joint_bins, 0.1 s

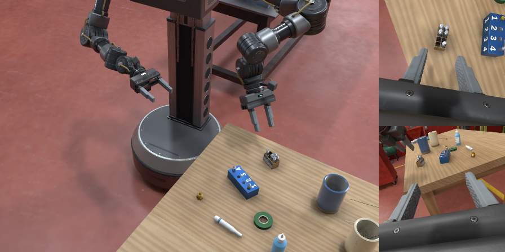R joints 31 7 -63 93 -13 -11 -148, 481 194 122, 34 93 -9, 94 -35 0, 74. L joints 88 74 -105 114 -79 -45 6, 455 591 120, 36 50 -79, 82 -58 0, 46. Torso joints 752. Camera 1478 837 1057, -65 -34 -68, -48 88 1

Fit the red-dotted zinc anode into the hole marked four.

done
